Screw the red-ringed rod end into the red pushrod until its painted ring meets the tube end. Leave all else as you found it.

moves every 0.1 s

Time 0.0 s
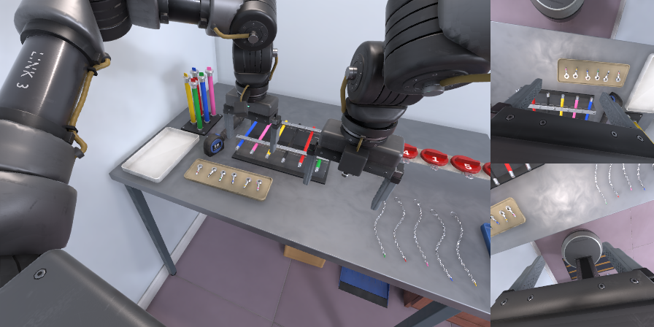C543 R543587321500600500588500453110e570487266 L503597370500600500412500547110e447514348

hold
R500499500 L500498500
R500495500e500495500 L500495500e500495500
R500490500e500489500 L500490500e500490500
R500484499e500484500 L500484499e500484500
R500480499e500480500 L500479499e500480500
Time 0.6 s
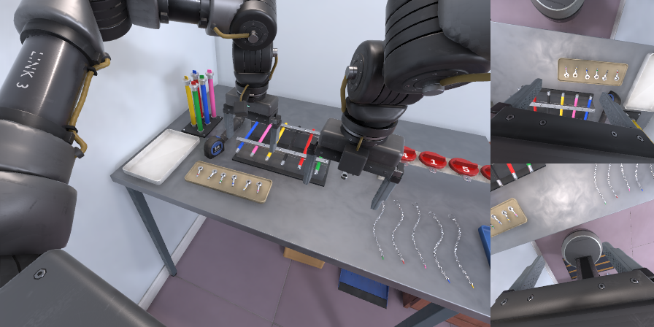C543 R543587321500600500588500453110e570487266 L503597370500600500412500547110e447514348

R500475499e500476499 L500474500e500476499
R500471500e500474498 L500471500e500474499
R500471500e500475498 L500472500e500474499
R500474500e500476499 L500475499e500476499
R500479500e500478500 L500479499e500478500
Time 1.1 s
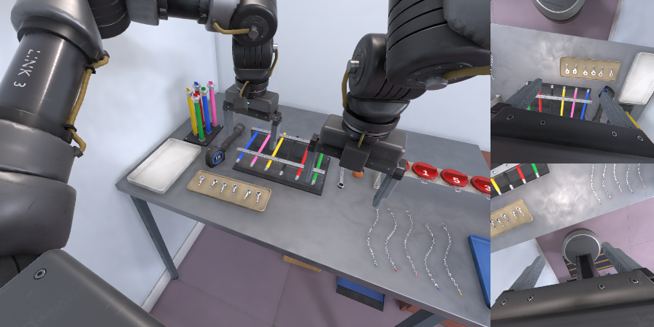C543 R543585321500600500588500453110e570486265 L503595370500600500412500547110e447513348

R501479500e500478500 L500479500e500479500
R500479500e500478501 L500479501e500479500
R500477500e500477500 L500477500e500478500
R500477499e500477500 L500477499e500477500
R500477500e500477500 L500477499e500477500
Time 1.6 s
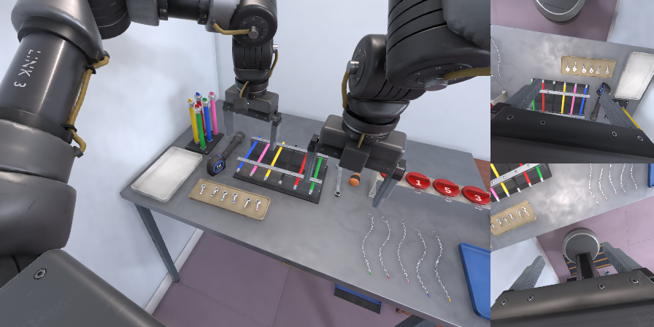C543 R543585321500600500588500453110e570486265 L503595370500600500412500547110e447513347

R500477499e500477500 L500477500e501477500
R500478500e500477501 L501478500e500477500
R500477500e501477500 L501477500e500477500
R500477500e500478500 L500477499e500478500
R500478500e500478500 L500477500e500478500
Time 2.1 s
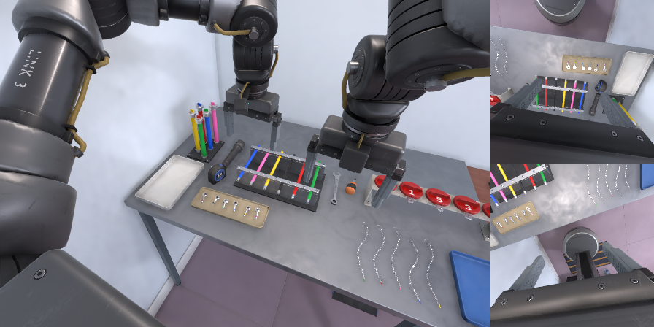C543 R543585321500600500588500453110e570486265 L503595370500600500412500547110e447513348

R500478500e500477500 L500478500e500477500
R500477499e500477500 L500478500e500477500
R500476500e500476499 L500476500e500477500
R500477500e500477500 L500476500e500477500
R500478500e500478501 L500477499e500478500
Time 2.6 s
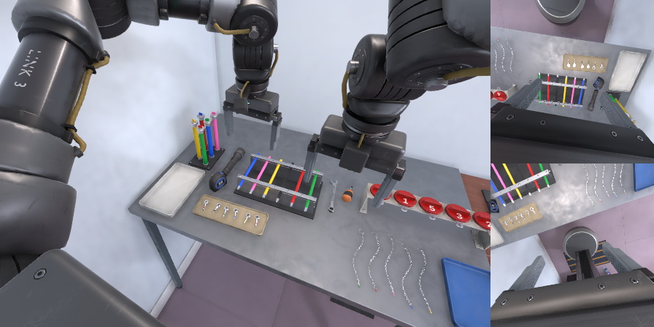C543 R543585321500600500588500453110e569486265 L503595370500600500412500547110e447513348

R500478500e501478500 L500478499e500478500
R500479500e501478500 L500479500e500479500
R501481500e501479502 L500482500e500480501
R501487499e501483503 L500487500e500484502
R500492499e500489502 L500492500e500490501
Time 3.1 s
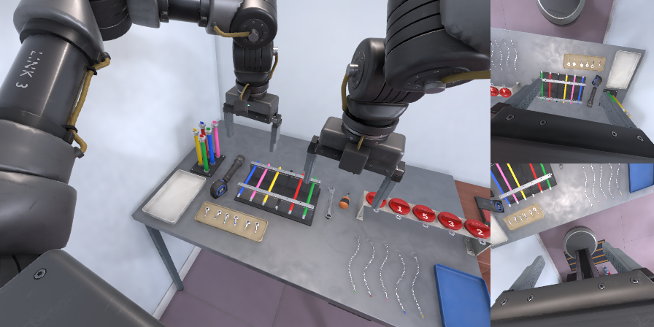C543 R543586321500600500588500453110e570486266 L503596370500600500412500547110e447513348

hold
R500499500
hold
hold
hold
L498512500501498497460
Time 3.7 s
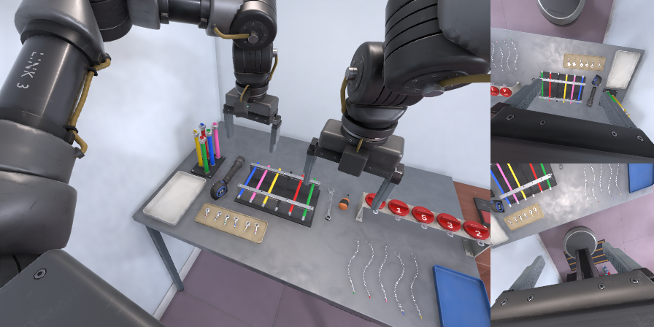C543 R543587321500600500588500453110e570487266 L503597370500600500412500547110e447514348

L495527502503494494460
L484542507504488494460
L476549513505482495460
L476549517505478495460e475532509
L483545518506477494460e477535508
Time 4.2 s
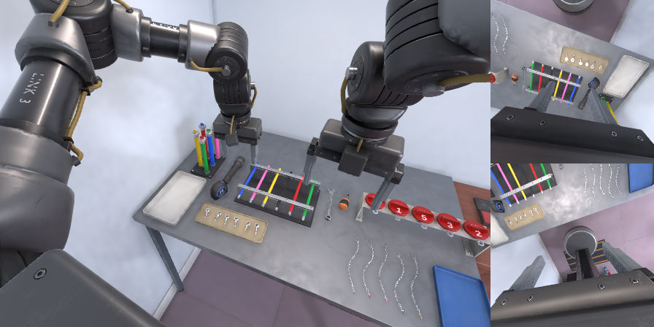C543 R543587321500600500588499453110e570487266 L496616374507599507404505526057e436528353

L489540517506479494461e475557510
L490538515507483494500e472581509
Re499500500 L488537516507485495500e473591503
L483540516508487497500e479580496
L478549512506489501500e489553495
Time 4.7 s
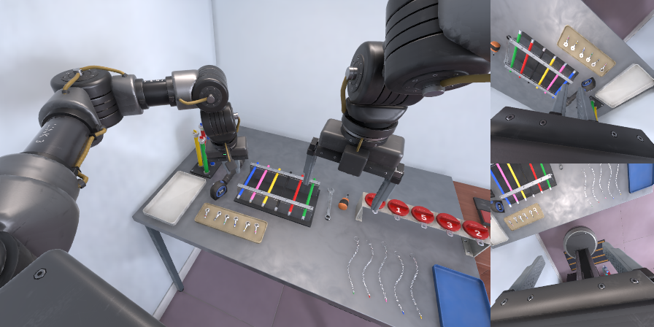C543 R543587321500600500588500453110e569487266 L491633381512597520401512500018e424563355

L475554507502496507500e497524497
L472556503495506512500e507512500
L470555502489514514500e513513501
L467555501485515512500
L467555505485512508500
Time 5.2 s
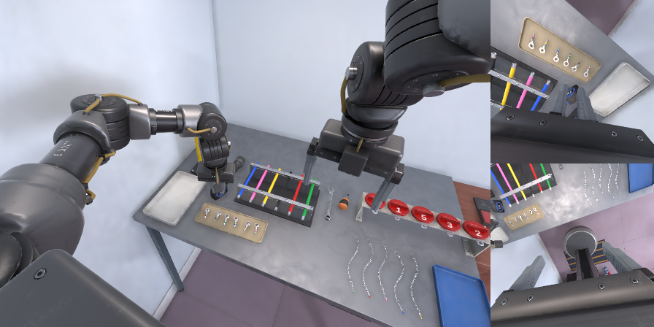C543 R543587321500600500588500453110e569487266 L475662385496599511400495507018e426573355

L473556512489507501500
L480552517494504496500
L483544517497503495500
L484533514
L488524510501501498500
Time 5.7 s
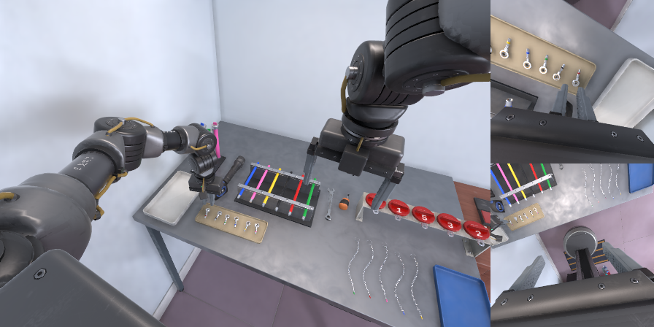C543 R543587321501600500588499453110e570487266 L464686391499600499401499516018e432585352

L491515507
L494509504
L497504502
hold
hold
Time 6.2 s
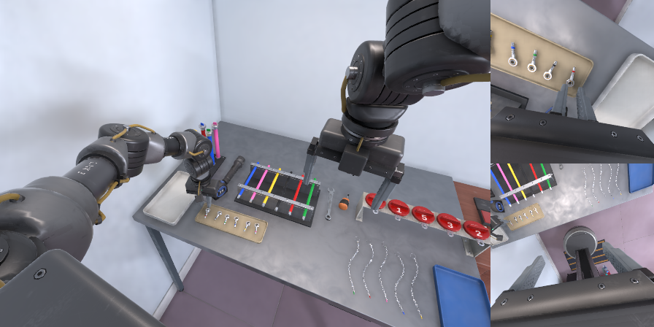C543 R543587321500600500588499453110e570487266 L461691393500600500401500516018e432588351

hold
hold
L500505495500501499500
L500510490
L500514487
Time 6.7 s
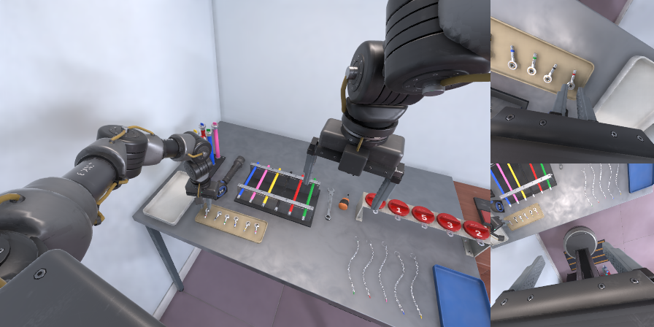C543 R543587321500600500588500453110e570487266 L461692392500600500401500517018e431589351

L501514488500501500500
L501514492
L500512496
L500509500
L500506500
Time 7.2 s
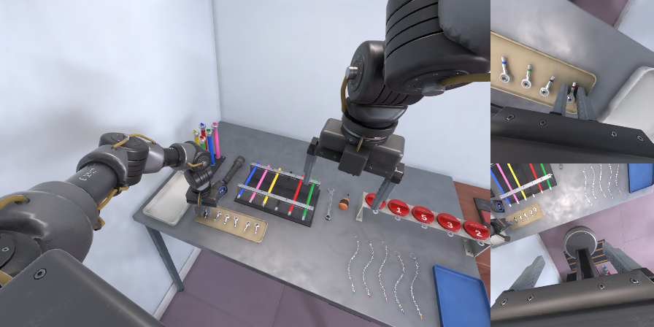C543 R543587321500600500588500453110e570487266 L461699388500600500402500518018e431593349

L500503500
hold
hold
L501500500500500500482
hold
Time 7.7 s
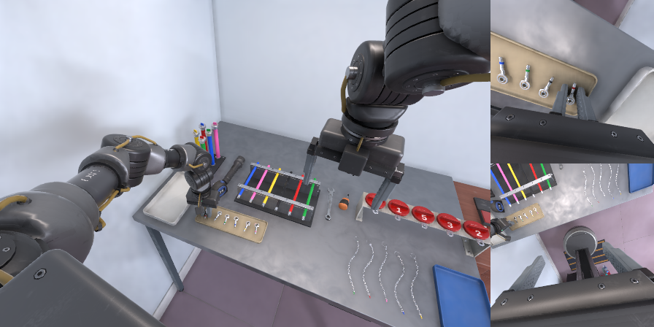C543 R543587321500600500588500453110e570487266 L462700388500600500402500518014e432593349

hold
hold
hold
L499498500
L500495500
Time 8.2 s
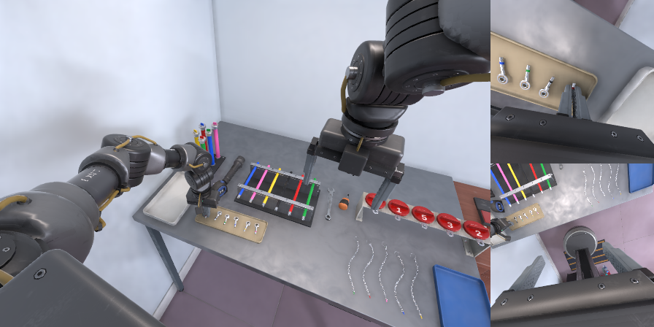C543 R543587321500600500588500453110e570487266 L462700388500600500402500518005e432593349

L500491500
L500489500
L500490500
L500492499
L500495499
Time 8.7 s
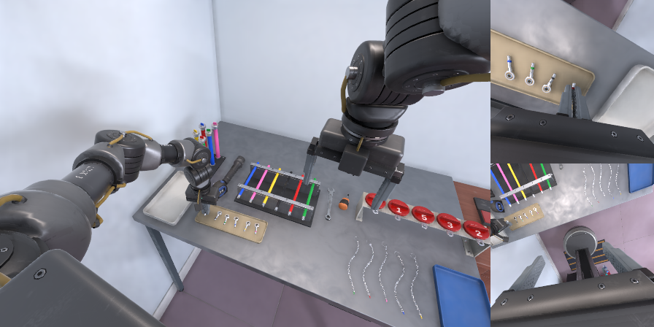C543 R543587321500600500588500453110e570487266 L462695388500600500402500518005e429591350

hold
hold
hold
L504495499500509499500
L508490497500519499500
L514484495500530499500
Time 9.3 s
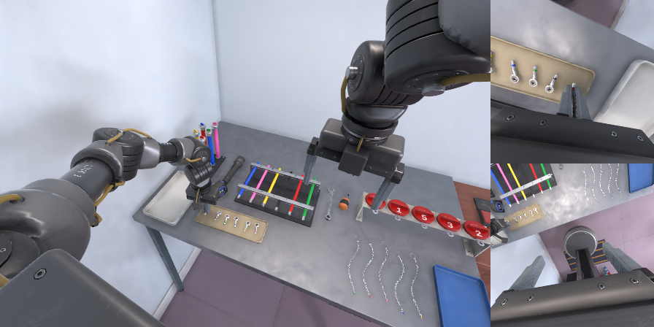C543 R543587321500600500588500453110e570487266 L462694388501600500403501525005e428589350

L519483493500536499500e505483507
L524482491500540499500
L527483489500540498500
L530485488500541497500
L531487487500541496500
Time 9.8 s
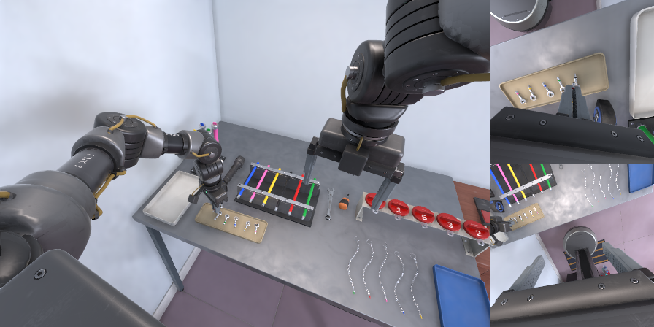C543 R543587321500600500588500453110e570487266 L475685383504600499442503582005e431582353

L533488486501541496500
L535489486501540495500e515488504
L537491485502540494500e517489504
L538492485502540493500e516490503
L539494484503541492500e518493503
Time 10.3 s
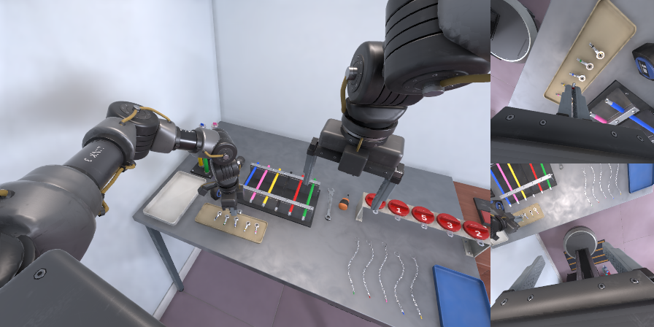C543 R543587321500600500588500453110e570487266 L492681376511599496508503600005e439577356

L539495486503540491500
L538496486504539491500
L538497487505539490500
L537498488506539488500
L536499489507539487500
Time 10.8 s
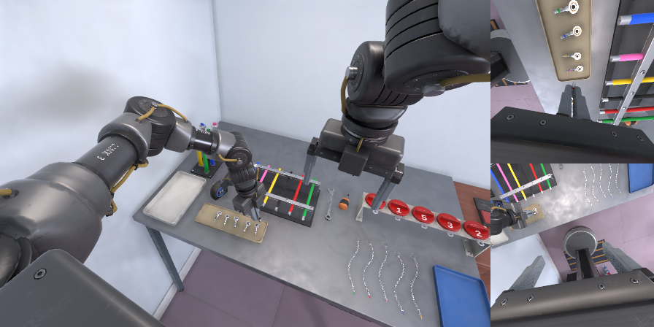C543 R543587321500600500588500453110e570487266 L511679370523597492568489572005e448575356

L534500491508538486500
L533501493509537486500e514500499
L530503495510536485500
L529503496512536484500
L526504499513535483500
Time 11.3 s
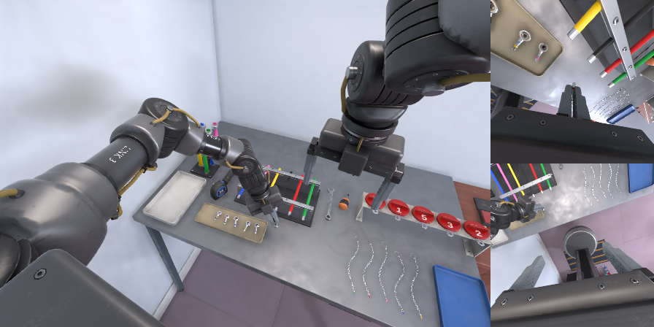C543 R543587321500600500588500453110e570487266 L527680367540591487591462515005e454576356

L523504501513534482500
L518504504511527484500
L514504505509521485500
L511504506504511487500
L508504507500505489500
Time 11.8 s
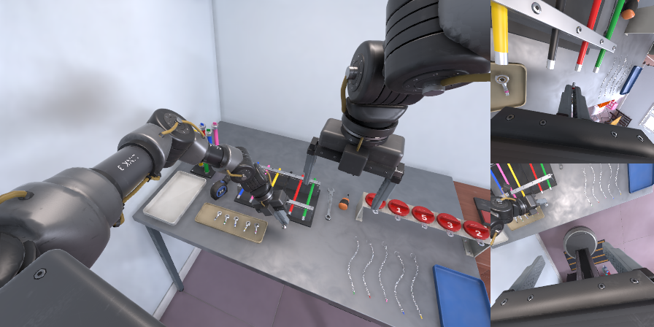C543 R543587321500600500588500453110e570487266 L536682369556581482575441470005e457582354

L505503506499501493500
L504501503499500496500
L502500501
L501500500500500499500
hold
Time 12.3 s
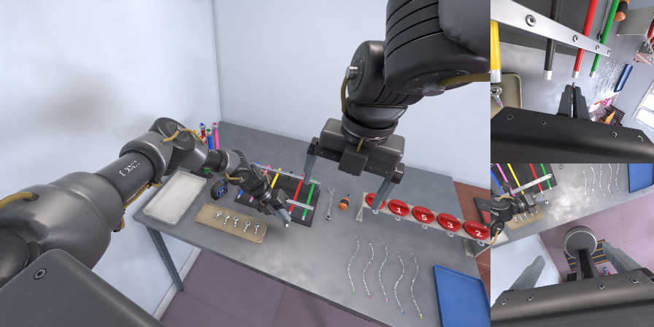C543 R543587321500600500588500453110e570487266 L537683370561576480571436470005e456586353

hold
hold
L500500501
L501500503
L502501505499500500500
L502501506
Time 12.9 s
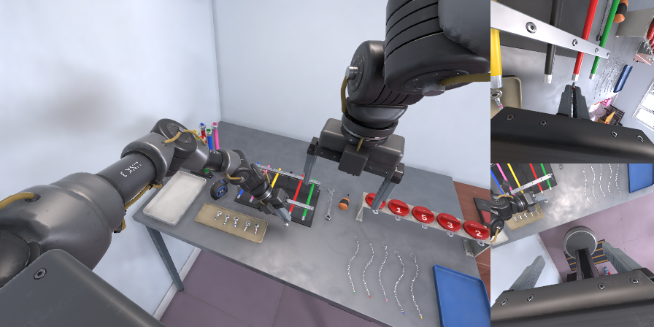C543 R543587321500600500588500453110e570487266 L538683372561576480570435470005e457587353

hold
L501500502
L501500501
L501500502
L501500502
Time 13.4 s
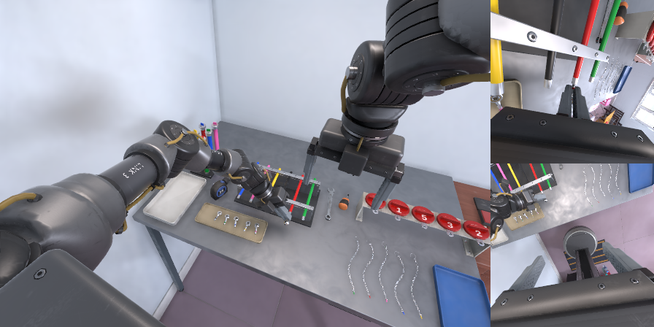C543 R543587321500600500588500453110e570487266 L538683373561576479570435471005e459588352

hold
L500500500
hold
hold
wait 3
L500500500502500505500
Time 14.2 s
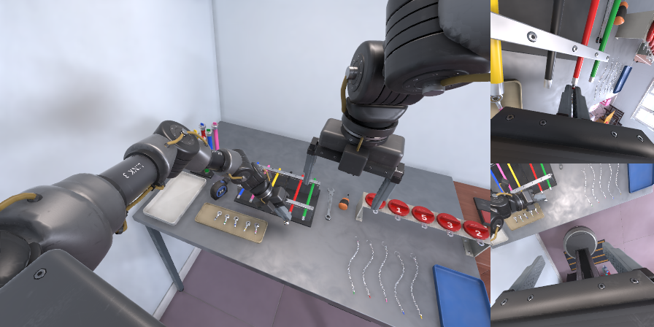C543 R543587321500600500588500453110e570487266 L538683373561576479570435471005e459588352

L500500500504500509500
L501500500506500514500
L501500500507500516500
L501500500508500518500e528485498
L500500500508500519500
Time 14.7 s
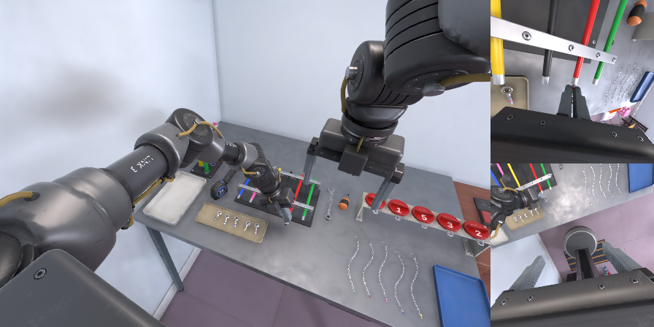C543 R543587321500600500588499453110e570487266 L538683373542590488583456466005e468580353

L500500500508500519500
L500500500508500518500e536496490
L501500500508500518500
L501500500507500516500e536505484
L500500500506500514500
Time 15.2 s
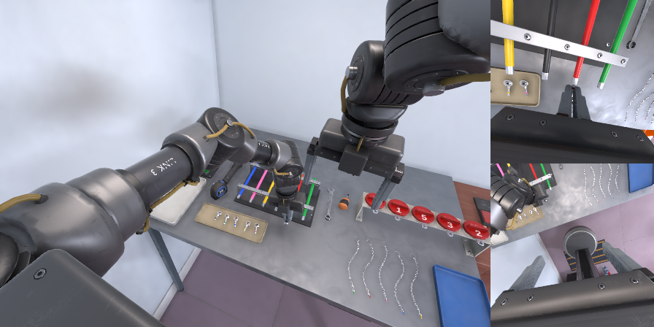C543 R543587321500600500588499453110e570487266 L538683373512599500592489462005e486577347

L500500500505500510500
L500500499503500506500
L500500498
hold
hold
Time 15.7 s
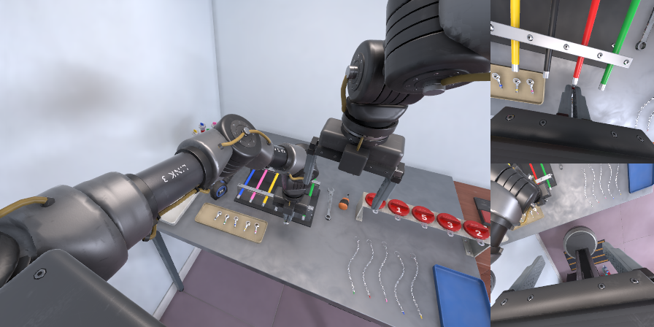C543 R543587321500600500588500453110e569487266 L537683373502600505593500462005e492578343

hold
hold
L500500498499500500523
hold
hold
hold
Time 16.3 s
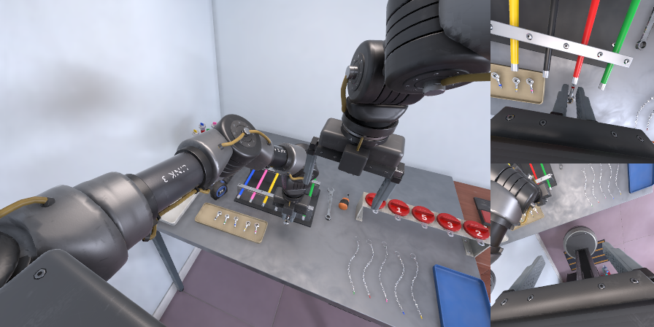C543 R543587321500600500588500453110e570487266 L537683373502600504593500462016e492578343

hold
hold
L500500499501500499500
L498500497507500497500
L497498494514500494500
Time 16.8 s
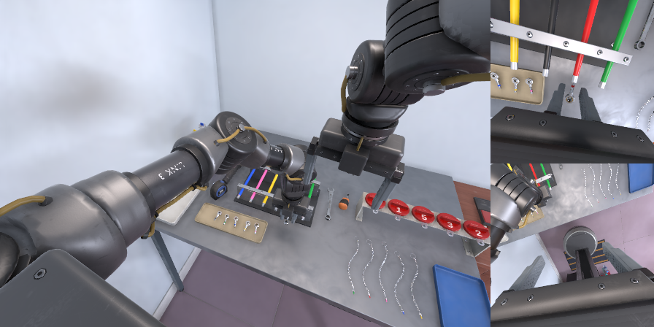C543 R543587321500600500588500453110e569487266 L537683372504599510593500462028e490577345

L495497491522500490500
L495497489527501485500
L497498490528501480500e458515512
L499499494526500477500e454527508
L500500499520499477500e452532504
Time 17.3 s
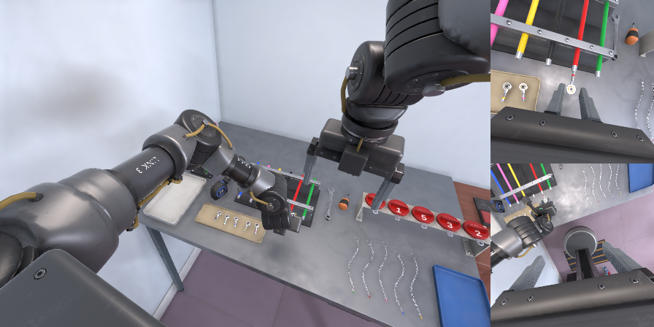C543 R543587321500600500588500453110e570487266 L536682368531581549591490460028e471581352

L499502501515500477500e456530501
L499502502510499476500e466526498
L500502502506498473500e472528494
L502501502504497471500e474538487
L503501503501495469500e473550479
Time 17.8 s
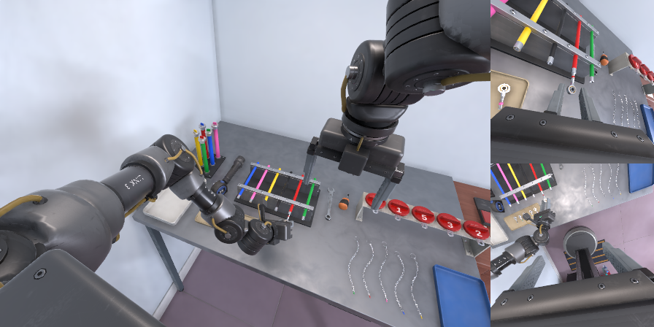C543 R543587321500600500588500453110e570487266 L536683369557556560582458462028e455595350

L503501503499492468500e473558470
L502500505497488468500e479558463
L501500505496484469500e491553461
L502500505495482470500
L503500504495480471500
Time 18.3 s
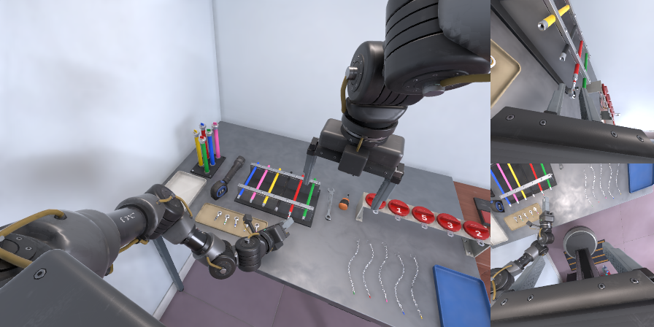C543 R543587321500600500588499453110e570487266 L538683371562529573556419484028e448620334

L502499504496479472500
L501499503497478474500
L500499503498480477500
L500500502499483481500
L500499501499487486500
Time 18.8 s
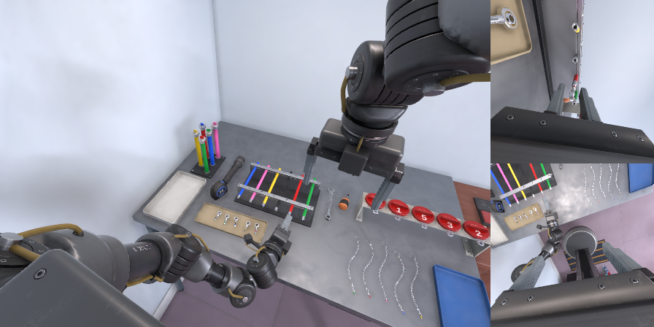C543 R543587321500600500588500453110e570487266 L537683373545513588526403501028e459635316

L500500500500491490500
L500500500500495494500
hold
hold
hold
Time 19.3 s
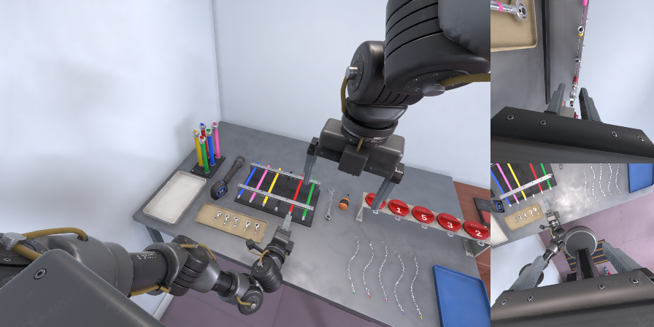C543 R543587321500600500588500453110e570487266 L537683373539509592516401503028e464637310

L500500501500499501479
L500500501502499505500
L500500501510501523500e506496505
L500500500519504543500
L500499500524506556500
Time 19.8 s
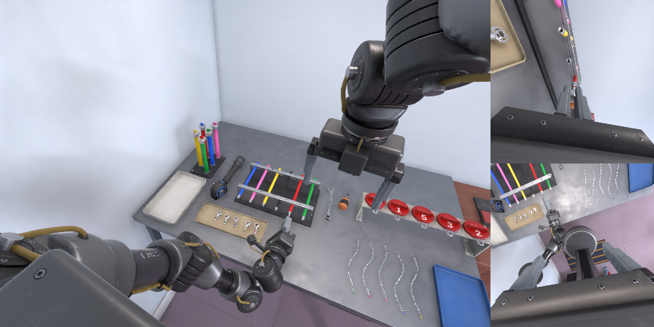C543 R543587321500600500588500453110e570487266 L537683373538509592543410491009e466636312

L500500500524506557500
L500500500519504544500e507492509
L500500500513503530497
L500500500509502521500
L500500500508502520500
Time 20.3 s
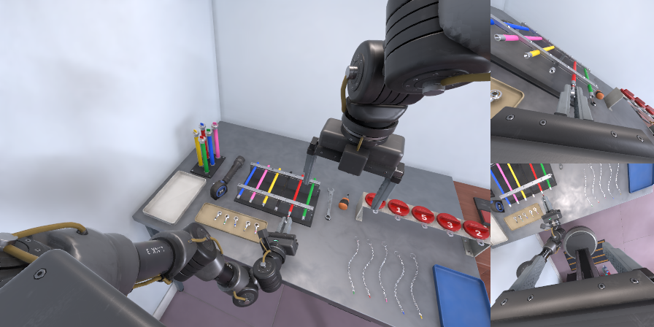C543 R543587321500600500588500453110e569487266 L537683373538509592587464467009e468633316

L500500500508502520500
L500500500509502522500e501500500
L500500500515503534500e500501498
L500500500521505548500e500501498
L500500500524506557500
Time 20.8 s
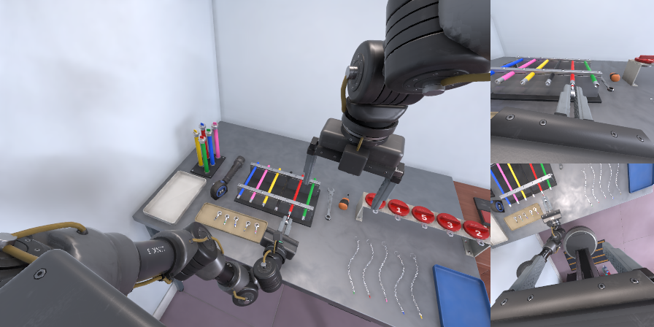C543 R543587321500600500588500453110e570487266 L537683373538509592587530461009e469632316

L500500500525506559500
L500500500525505559500
L500500500524505556517
L500500500516504537500
L500500500507502516500
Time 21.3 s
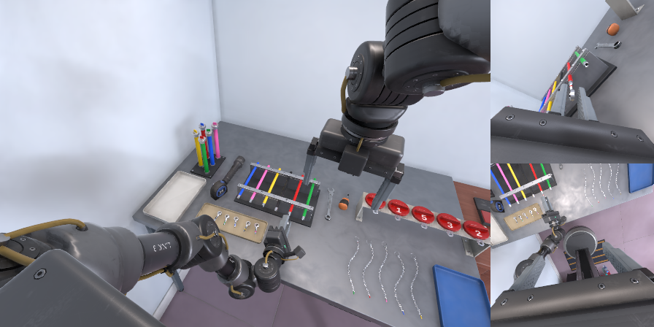C543 R543587321500600500588500453110e570487266 L537683373538509592532592478020e472629320

hold
L501499500498499496500
L501500500490498477500
L501500500481496456500
L499500500476495443500
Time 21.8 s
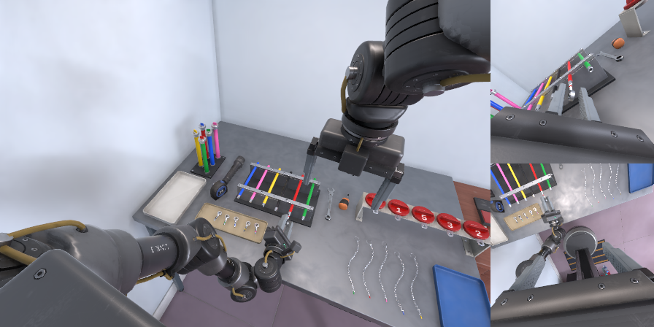C543 R543587321500600500588500453110e570487266 L538683373538509592562571468026e471630318

L499499500474494439500
L499500500474494439500e492510490
L500500500475494440500
L500500500475494440500
L500500499475494439500
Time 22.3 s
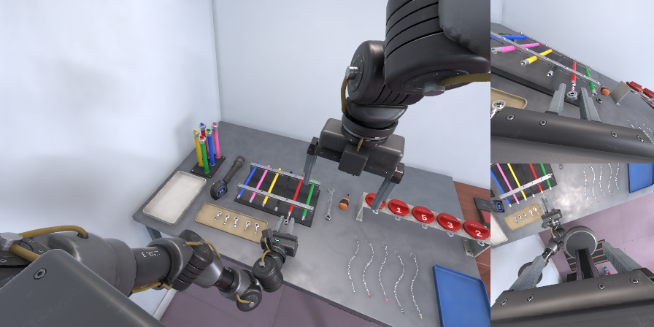C543 R543587321500600500588500453110e570487266 L538683373538509592589468467026e467635312

L500500499475494440500e494507489
L500500499475494440500
L500499500475495440500
L500500499476495443481
L499500500484497463500
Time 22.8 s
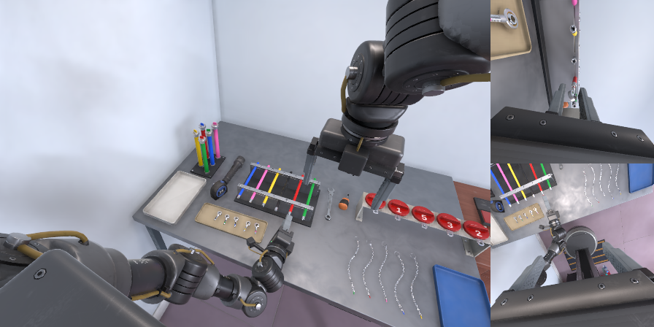C543 R543587321500600500588500453110e570487266 L538683373538509592519402502018e464639306

hold
hold
L500500500502500504500
L500500500510502523500e504496507
L501500500519504544497
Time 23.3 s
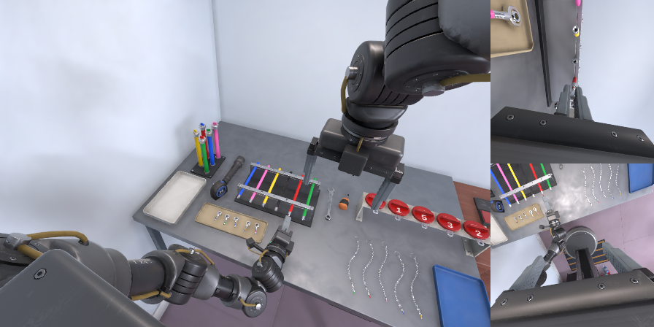C543 R543587321500600500588500453110e570487266 L537683373538509592530405497009e464639306

L501500500524506558504
L501500500525506561500
L501501500526506561500e507491513
L500501500526506561500
L500501500526506561500
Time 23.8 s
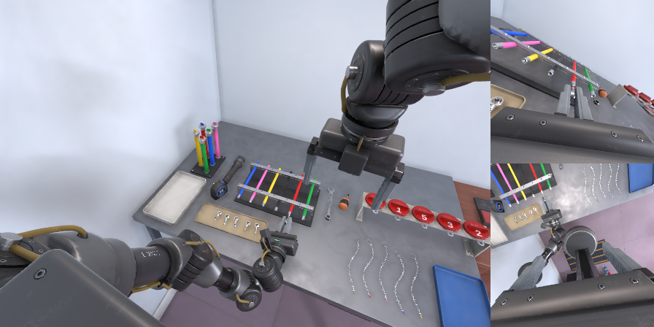C543 R543587321500600500588500453110e570487266 L537683373538509592592483464009e466635313

L500501500526506561500
L500501500526506561500e510489511
L500501500526506561500
L500501500526506562500
L500501500524505558517
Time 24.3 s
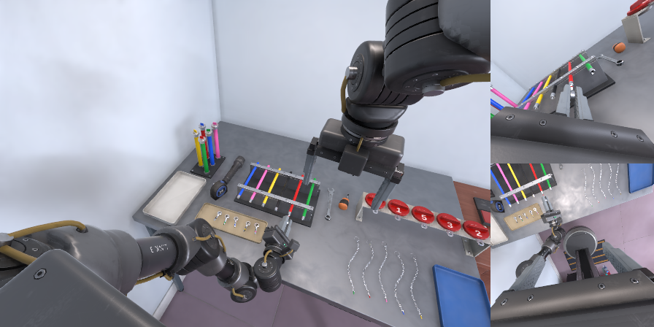C543 R543587321500600500588500453110e570487266 L538683373538509592551581471009e470630318

L500501500516503539500
hold
hold
L500499500498500496500
L500499500490498477500
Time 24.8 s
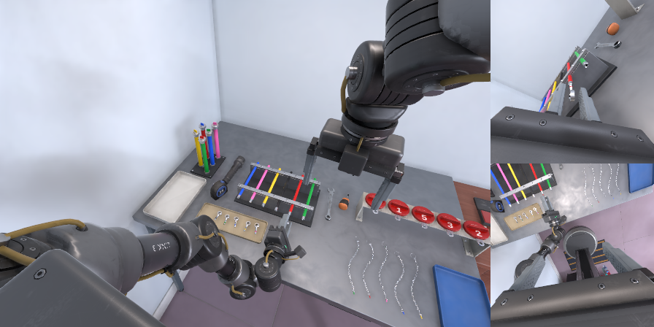C543 R543587321500600500588500453110e570487266 L538683373538509592531593478026e472629319

L500500500482496456500
L499501499476494443500e492510490
L499500500475494440500
L500499500474494439500
L500500500475495440500
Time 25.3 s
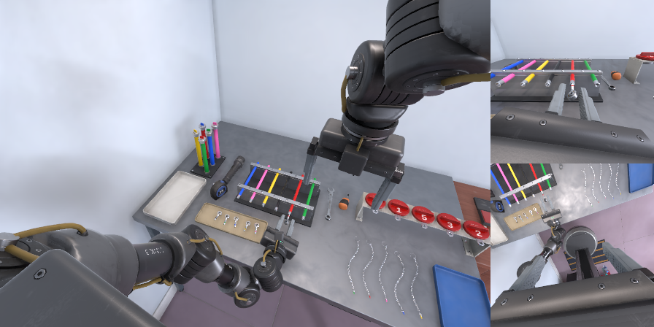C543 R543587321500600500588500453110e570487266 L538683373537509592592512462026e468633315

L500500499475494440500
L500500499475494440500e494508489
L500500499475494440500
L500499500475494439500
L500500500475494440500
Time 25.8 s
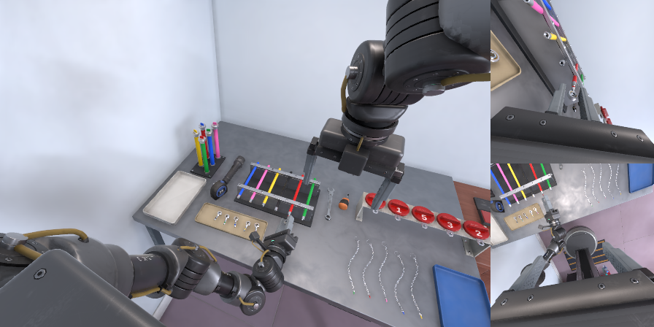C543 R543587321500600500588500453110e570487266 L538683373537509592553417486026e465638309

L500500500476495443481e495506490
L499500499484497462500
hold
hold
hold
hold
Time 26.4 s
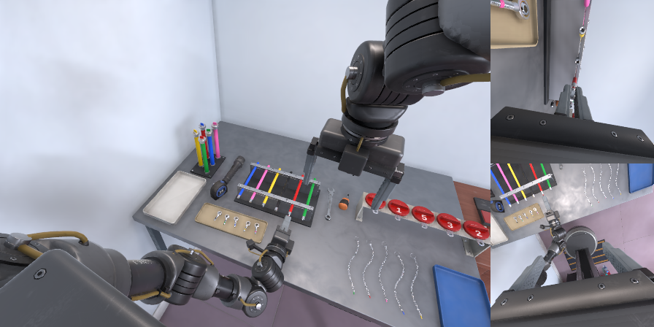C543 R543587321500600500588500453110e570487266 L537683373538509592512401504009e463640306

L500500500501500504497
L500500500509502523500
L500500500519504544500
L500500500524506557500
L500500500526506560500e507491513
